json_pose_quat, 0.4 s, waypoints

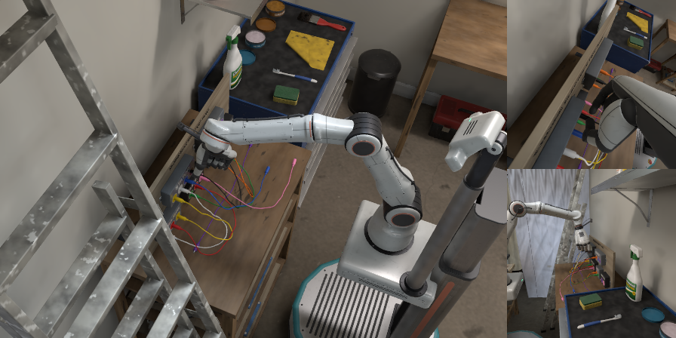R 714 128 205, 25 33 -91, 0 -94 -34, 4, tips 24 47 156, 26 81 158, 9 64 90, -15 61 80, -32 59 73. Base. Camera 176 1174 1737, 20 -58 -79, -92 -38 5
{"arm": {"position": [0.714, 0.128, 0.205], "rotation": [0.171, -0.977, 0.022, -0.122], "gripper": 0.004, "thumb": [0.024, 0.047, 0.156], "index": [0.026, 0.081, 0.158], "middle": [0.009, 0.064, 0.090], "ring": [-0.015, 0.061, 0.080], "little": [-0.032, 0.059, 0.073]}, "base": [0.000, 0.000, 0.000]}

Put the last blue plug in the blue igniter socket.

{"arm": {"position": [0.649, 0.101, 0.205], "rotation": [0.145, -0.978, 0.071, -0.135], "gripper": 0.008, "thumb": [0.025, 0.045, 0.155], "index": [0.025, 0.088, 0.157], "middle": [0.008, 0.062, 0.104], "ring": [-0.014, 0.058, 0.093], "little": [-0.030, 0.056, 0.084]}}
